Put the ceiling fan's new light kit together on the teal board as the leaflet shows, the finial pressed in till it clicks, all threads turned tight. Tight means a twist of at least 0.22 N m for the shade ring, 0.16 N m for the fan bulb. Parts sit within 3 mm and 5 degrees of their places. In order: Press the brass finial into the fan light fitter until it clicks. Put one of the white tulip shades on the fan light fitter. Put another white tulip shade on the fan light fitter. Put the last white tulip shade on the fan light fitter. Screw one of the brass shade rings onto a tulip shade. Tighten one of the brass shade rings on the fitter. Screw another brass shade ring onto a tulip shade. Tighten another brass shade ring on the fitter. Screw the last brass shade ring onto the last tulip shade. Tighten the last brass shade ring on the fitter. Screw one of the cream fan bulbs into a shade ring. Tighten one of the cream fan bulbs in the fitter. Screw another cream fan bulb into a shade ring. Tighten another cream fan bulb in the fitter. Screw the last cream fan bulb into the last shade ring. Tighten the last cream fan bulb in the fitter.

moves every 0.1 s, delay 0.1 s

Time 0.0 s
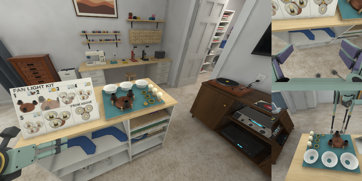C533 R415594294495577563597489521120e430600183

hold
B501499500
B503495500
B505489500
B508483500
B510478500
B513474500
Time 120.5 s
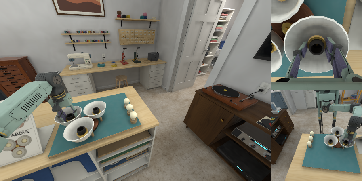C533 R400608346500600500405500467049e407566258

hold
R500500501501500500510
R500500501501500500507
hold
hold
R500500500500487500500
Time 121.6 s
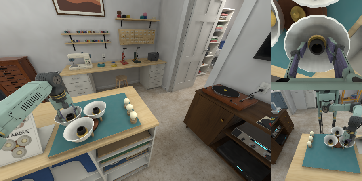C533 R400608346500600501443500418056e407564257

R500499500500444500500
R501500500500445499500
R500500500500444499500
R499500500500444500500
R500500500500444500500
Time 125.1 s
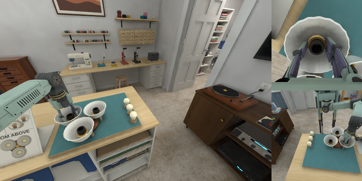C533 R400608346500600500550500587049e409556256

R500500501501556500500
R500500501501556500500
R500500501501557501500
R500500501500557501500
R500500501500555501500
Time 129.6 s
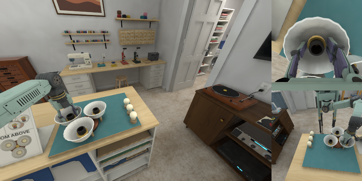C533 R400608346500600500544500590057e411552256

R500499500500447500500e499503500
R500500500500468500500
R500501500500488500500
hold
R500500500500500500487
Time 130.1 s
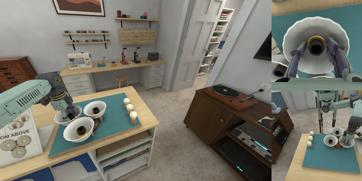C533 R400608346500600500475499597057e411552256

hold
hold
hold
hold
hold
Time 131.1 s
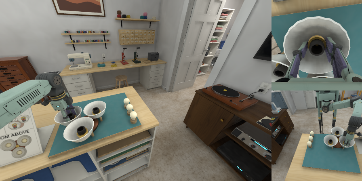C533 R400608346500600500476500597049e411552256

R500500501500555500500
R500500501500556500500
R500500501500556500500
R500500501500556500500
R500500501500556500500
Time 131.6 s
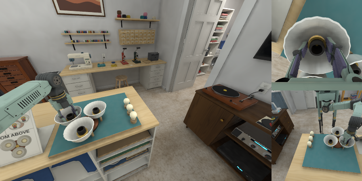C533 R400608346500600500564500577049e409557256

R500500501500556500500
R500500501501555500500
R500500501501555500500
R500500500500555500500
R500500500500556501500
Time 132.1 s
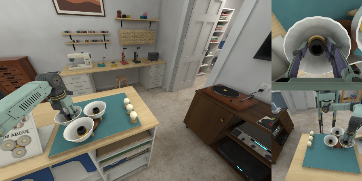C533 R400608346500600500599500485049e408562257

R500500500500555501500
R500500500501555501500
R500500500501555501500e499502499
R500500500501555501500e501494497
R499500500501555500500
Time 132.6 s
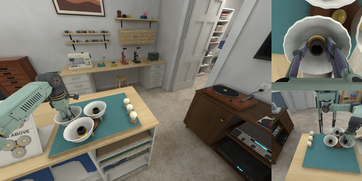C533 R400609346500600500537500407049e407565257

R499500500501555500500
R499500500501555501500
R499500500501555501500
R499500501501555500500
R499500501501552500500
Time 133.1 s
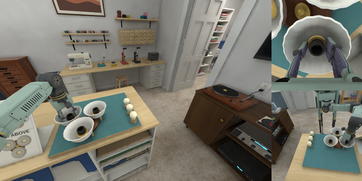C533 R400609346500600500440500420049e407566257

R499500501501533500500
hold
R499500501500504501500
hold
R499500502501501501510
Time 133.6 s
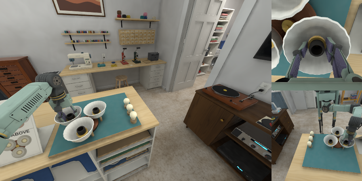C533 R400609345501600500409501458049e407568258

R499500502501501501507
hold
hold
hold
hold
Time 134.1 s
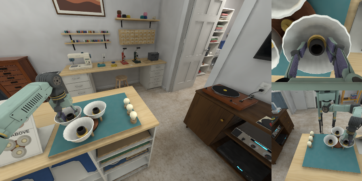C533 R400609346500600501409500459056e407567257

R500484500500491500500e504480499
R502469500500481499500e507468501
R511464502500472500500
R523471506500465500510
R539483511500459500500
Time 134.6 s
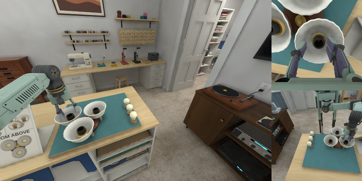C533 R403597347500600501426500432056e409558258

R552492514500455499500
R558497515500453499500
R558499515500453499500
R557500515500453499500e512486522
R557500515500453499500e511492525
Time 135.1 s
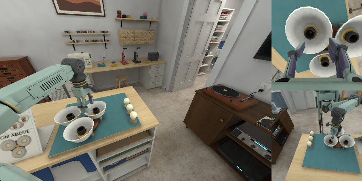C533 R431594354499600501501501400066e414548265

R559500516500452499500e510501530
R557501515500454499500e511502531
R557502515500454499500e513503532
R556501515500454499500e516504534
R559502515500452499500e520503536
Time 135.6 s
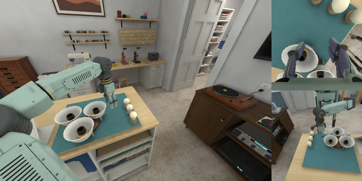C533 R463594362500600500578500437066e421546281

R557504515500453500500e522502535
R551506514501457500500e521504532
R540508511501465500500
R523506506500479499500
R508502502
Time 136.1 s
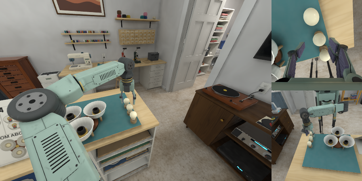C533 R489597369499600500600501507066e432547298

hold
hold
hold
R500508499
R500517499
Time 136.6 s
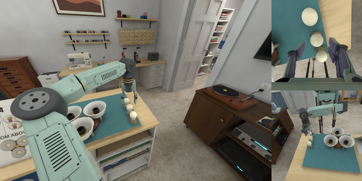C533 R490597369500600500600500510066e433547299

R500521500
R500520500
R500520499
R500519500
R499512500
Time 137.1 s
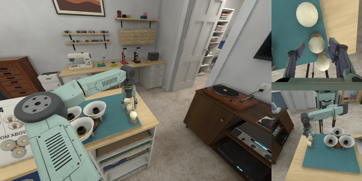C533 R490608369500600500600500510066e431551300

R500504500
hold
R500499500500500500471
hold
hold
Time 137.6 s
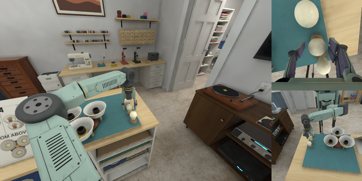C533 R490610369500600500600500510065e431553300

hold
hold
hold
hold
hold
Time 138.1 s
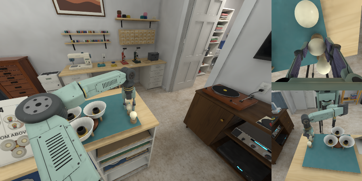C533 R490610369500600500600500510044e431552300

R500500500500500500490
hold
hold
hold
hold
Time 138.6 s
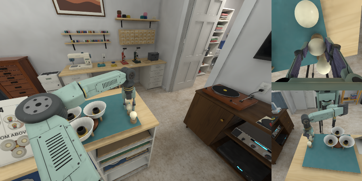C533 R490610369500600500600500510043e431552300

R500489500
R500476500500498501500
R497465499500485501500e503489497
R491459497500470500500e500491495
R478459494500459500500e496484484
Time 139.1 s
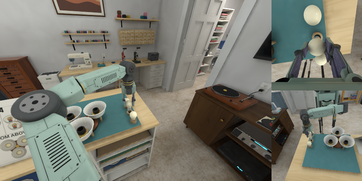C533 R489599369500600500597500525043e432549299

R465461491500452500500e491484478
R455470488500450500500e485491473
R449479487500449500500e484491469
R447488486499449500500e485491467
R445492486499449500500e484500470
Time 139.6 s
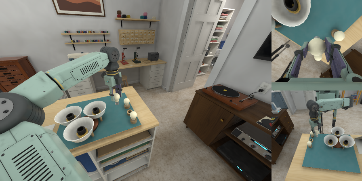C533 R470583364500600501549499587043e426543287

R445496486500450500500e485501471
R444499486500449500500
R445499485500450500500
R444500485500449500500
R444501485500449500500
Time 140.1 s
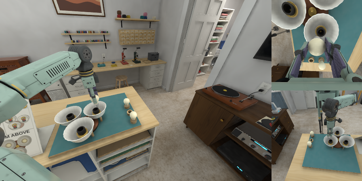C533 R437581355500600501449499586043e419541270

R445502486500451500500
R444503485500460500500
R446506486500472500500e495505488
R452512488500485501500e493510492
R463517491500495501500
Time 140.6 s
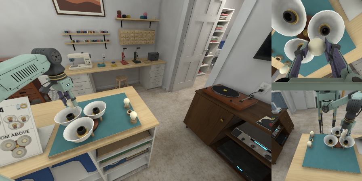C533 R410582348501600501406500533043e418539259

R481511495
R494503498
hold
hold
R501504501499500500500
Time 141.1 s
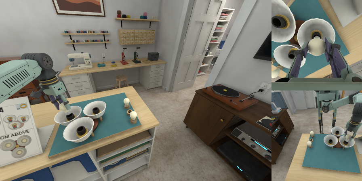C533 R400587345500600501404499529043e416542257

R501507501
R501512501499500499500
R500514500
R500510500
hold
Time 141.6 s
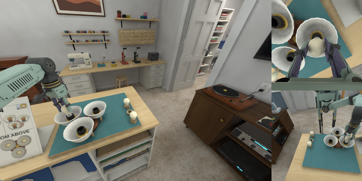C533 R400591346501600499404501529043e415543258

hold
R500503500
R500506501500504500500
R500505501500523500500
R500503501500543500500
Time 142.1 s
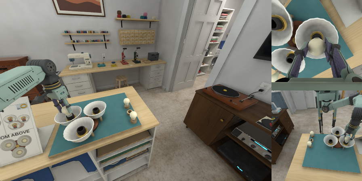C533 R400593346501600499405501531043e414544258

R500503501500552500500
R500503501501554500500
R500503501501554500500
R500503501500556500500
R501503501500556499500
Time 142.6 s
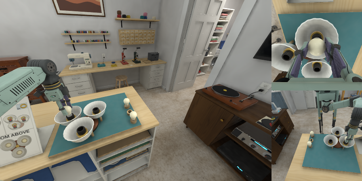C533 R400593346500600499465501594043e412549258

R501503501501555499500
R501503501500555499500
R501503501500554499500
R501503500500555499500
R501503500500556499500
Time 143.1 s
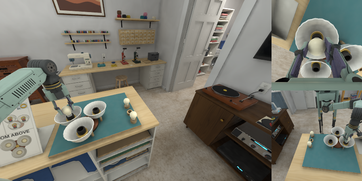C533 R400593346500600499561501579043e410554259

R500503500500555499500e499501500
R500503500500556499500
R500503500500556499500
R500503500499556499500e499505502
R500503500499555499500e501498501
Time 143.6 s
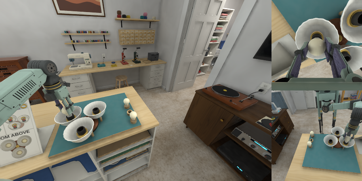C533 R400594346499600500598501479043e409557259

R500503500499555499500
R500503500499555499500
R500502500499555499500e501498501
R500502500499555499500e502493500
R499502500499556499500
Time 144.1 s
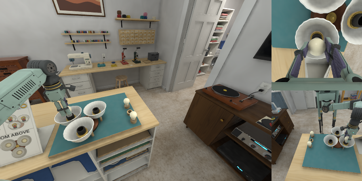C533 R400593346500600500533501406043e410556259

R499502500499555500500
R499502501499553500500e501500502
R499502501499555500500e502495501
R499502501499555500500
R499502501499554500500
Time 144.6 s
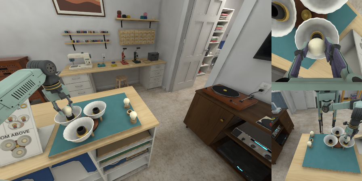C533 R400594346501600500436500423043e410556259

R500502501500550500500
R500502501500533501500
hold
hold
hold
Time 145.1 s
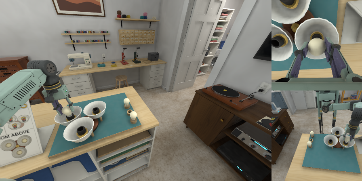C533 R400594346501600500404500471043e409559260

R500502501500500501510
R500502501500500501507
hold
R500500500500500500500
R500500500500488500500
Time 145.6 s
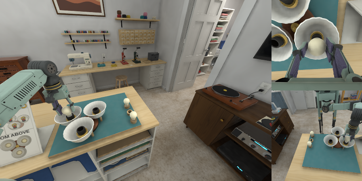C533 R400594346500600499404500471050e409559260

R500500500500466500500
R500499500500450500500
R500499500500445500500
R500500500500445500500
R500500500500445500500
